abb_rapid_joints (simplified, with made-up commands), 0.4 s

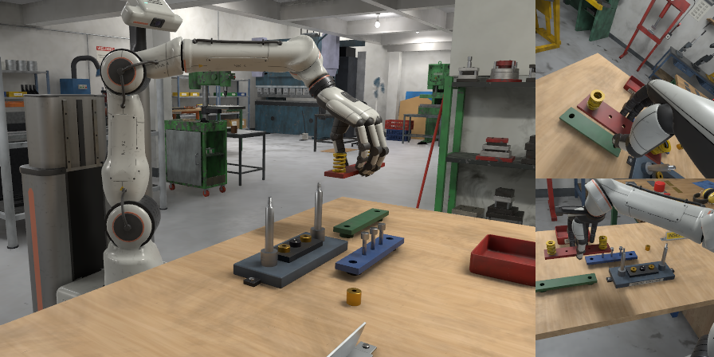R joints -34 -7 96 -39 67 24, 534 273 1026, 1 9 -100, 100 0 1, 41, tips 21 35 177, 29 98 179, 5 96 179, -18 94 173, -40 92 155. Torso joints 296. Base. Camera 905 -801 1202, -49 85 -19, 86 50 1
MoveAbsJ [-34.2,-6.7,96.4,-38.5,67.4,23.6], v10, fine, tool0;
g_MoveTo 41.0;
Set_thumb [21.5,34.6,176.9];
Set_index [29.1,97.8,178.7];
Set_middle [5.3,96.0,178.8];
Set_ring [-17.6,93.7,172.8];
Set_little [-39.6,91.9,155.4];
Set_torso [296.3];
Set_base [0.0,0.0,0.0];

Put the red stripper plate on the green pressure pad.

MoveAbsJ [-38.4,-2.3,99.4,-40.6,60.5,34.0], v200, fine, tool0;
g_MoveTo 26.0;
Set_thumb [24.8,86.4,155.9];
Set_index [28.5,66.8,168.7];
Set_middle [6.1,79.9,173.1];
Set_ring [-17.1,85.9,171.1];
Set_little [-39.5,91.9,155.5];
Set_base [0.2,0.0,0.0];
